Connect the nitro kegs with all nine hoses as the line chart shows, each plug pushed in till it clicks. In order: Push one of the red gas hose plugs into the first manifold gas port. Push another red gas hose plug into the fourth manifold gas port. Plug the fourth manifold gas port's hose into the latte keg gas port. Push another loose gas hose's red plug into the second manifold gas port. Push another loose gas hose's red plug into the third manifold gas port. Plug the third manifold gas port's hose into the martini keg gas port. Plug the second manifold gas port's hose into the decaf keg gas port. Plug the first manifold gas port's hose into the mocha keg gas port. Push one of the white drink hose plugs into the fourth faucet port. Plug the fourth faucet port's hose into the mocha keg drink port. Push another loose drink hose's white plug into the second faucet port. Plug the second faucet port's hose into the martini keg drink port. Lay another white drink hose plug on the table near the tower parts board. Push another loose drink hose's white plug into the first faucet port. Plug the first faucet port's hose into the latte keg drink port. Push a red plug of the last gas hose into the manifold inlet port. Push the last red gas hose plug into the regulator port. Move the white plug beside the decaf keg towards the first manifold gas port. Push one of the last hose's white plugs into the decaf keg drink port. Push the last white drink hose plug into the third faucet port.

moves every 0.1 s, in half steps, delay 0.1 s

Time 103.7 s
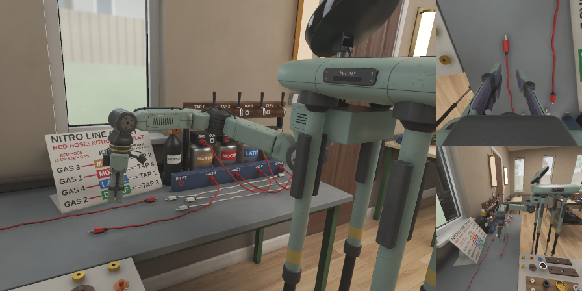C514 R417603462488599495463501593029e499547520

R462566476
R481554491500498503500
R493538500
R499522506
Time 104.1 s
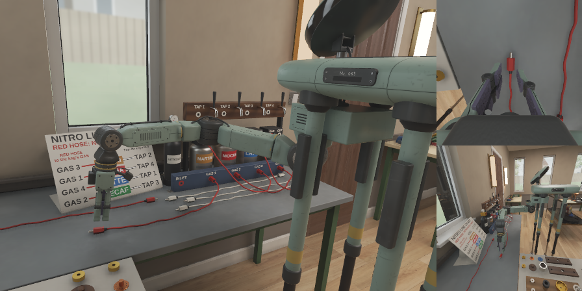C514 R409615456488599494460501592029e493554510

R501510504
hold
hold
R498514501
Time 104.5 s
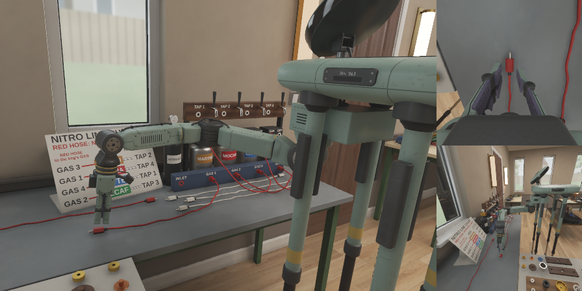C514 R410617457487599494460500592029e493556511

R498528501
R500540500e500510500
R500544500e500512500
R500536500e500514500
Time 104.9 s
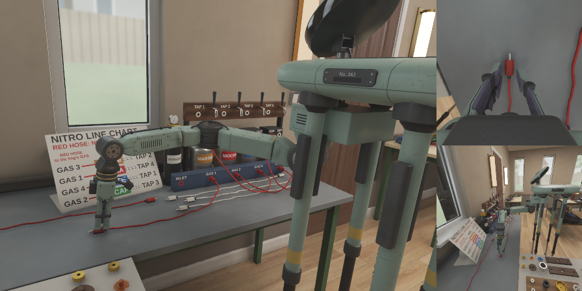C514 R409625457487599494460500592029e492559511

R498524501e500512500
R500512500e501506502
Re501504502
hold
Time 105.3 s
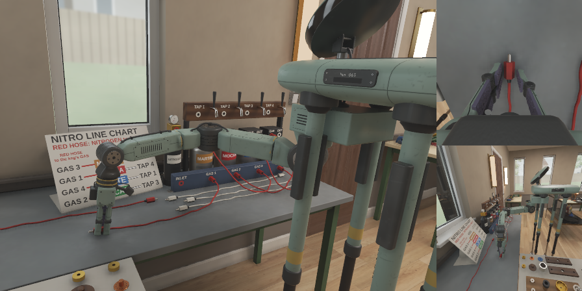C514 R409628457487599494460501592029e492560511

hold
R500508503502502499471
hold
R500506500501500502500
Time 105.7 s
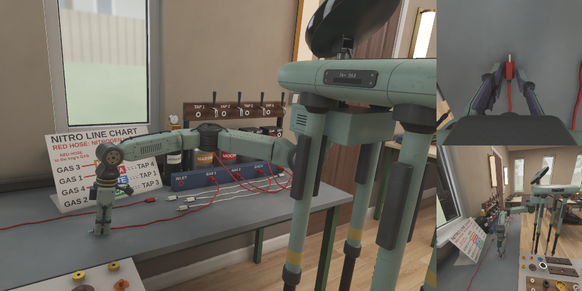C514 R409628457488599494460501592027e492561510

hold
hold
hold
hold
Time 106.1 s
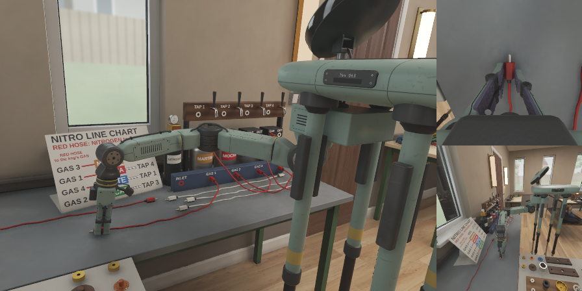C514 R410628456487599494460501592020e492561510

hold
R499504506
R498490507
R499468508
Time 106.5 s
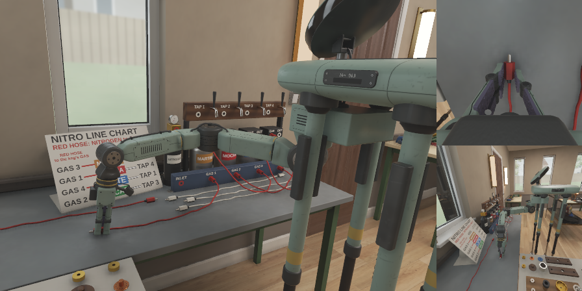C514 R410628457487599494460500592019e492561510

R501430512500504500500
R505402521500508500500e508450511
R506388535500512500500e515438517
R510386550500518500500e522438523
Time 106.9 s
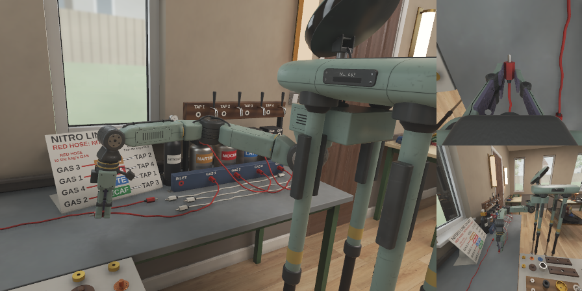C514 R410612460486599495464500593019e494554512

R521390559499522498500e531442532
R535396561500522497500
R558412559502520499500
R580424558502518499500e566452566
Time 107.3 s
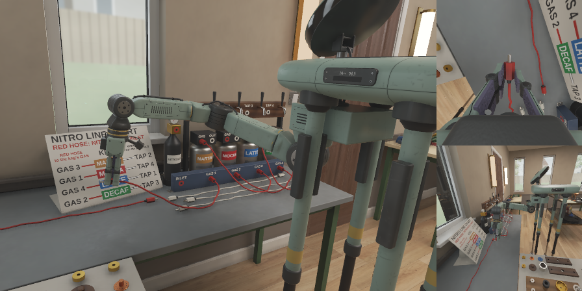C514 R416589473486599497479500598019e500542519

R599438554499518498500e578456572
R609450546499516498500e584462570
R613462541500512497500e586474566
R619468539500512497500e592476561
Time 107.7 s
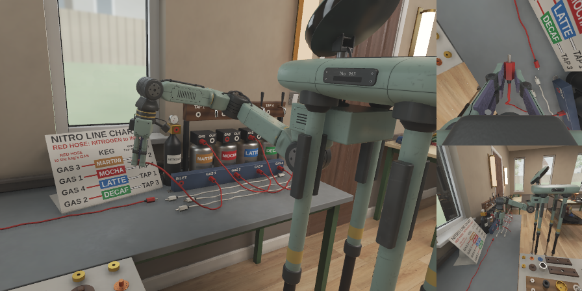C514 R437576484485599499491500600019e516532534

R619472536500512497500e598478555
R623474536499512498500e601482550
R622474534498510497500e605488544
R621476535498510497500
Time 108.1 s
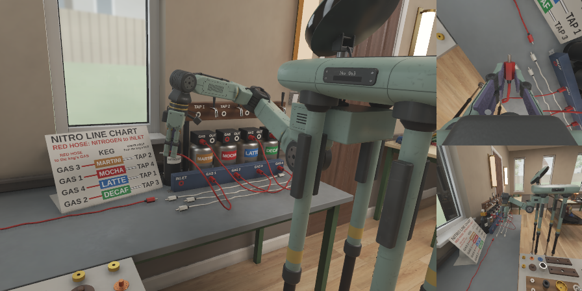C514 R463569492484599500500500600019e538527547

R623474536499512496500
R619474534500512497500
R619476534500510497500e611508520
R621476535499510498500e618512512
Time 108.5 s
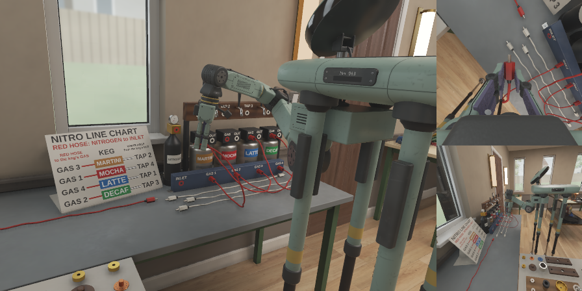C514 R488564499484599502508500600019e561528554

R623474536498510497500
R622474537499512496500e623522498
R619476544500514497500e639510477
R615480552500516497500e655504458
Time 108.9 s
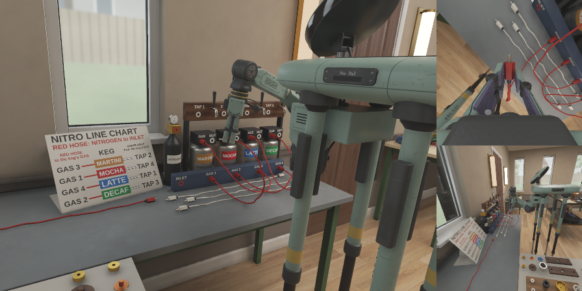C514 R514558508485599503517500599019e587531556

R606488569499520498500e658508441
R589498586499524498500e651498418
R556510603499530498500e611492425
R527522617502536499500e560500456
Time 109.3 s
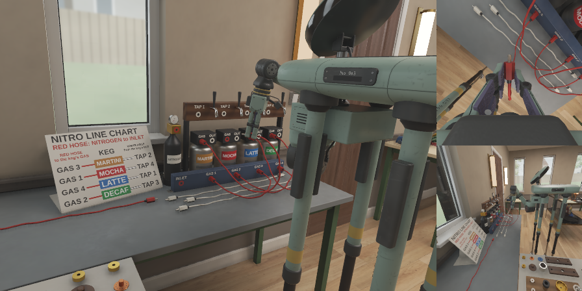C514 R535557524486599504533500595019e621533544

R492534620502536499500e509506496
R470542617502534499500e480504517
R460544614503534500500e471502524
R456546609504538502500e466500525
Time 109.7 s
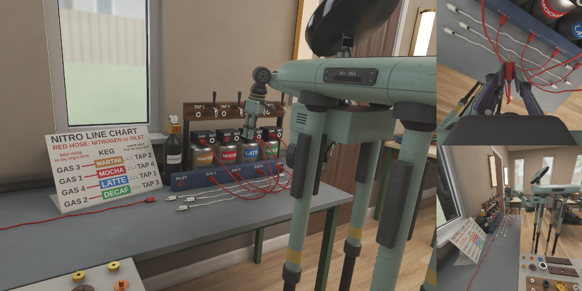C514 R533564548489599507556501583019e626533540

R458550598504546502500e462502526
R462550583503550500500e460512530
R463542572501544502500e457510529
R465528561501532502500
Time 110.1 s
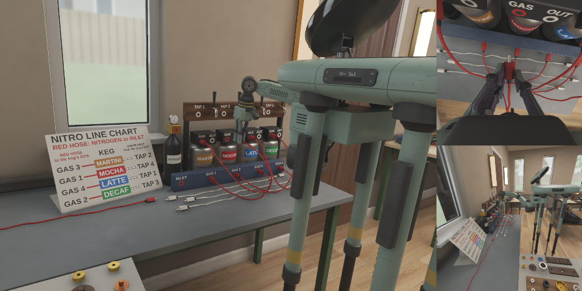C514 R525574568492599511580500560019e618534546

R470514544503518500500
R479506528
R487502517
R493500510
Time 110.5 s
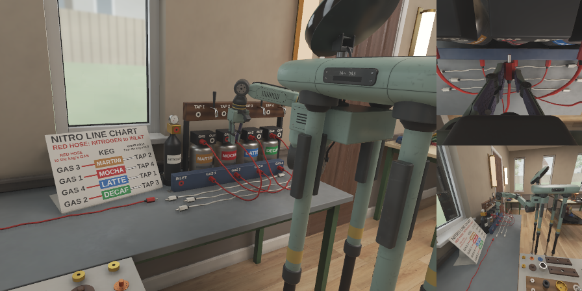C514 R520577577493599512586499551019e611534550

hold
R497500502
R498500501
hold
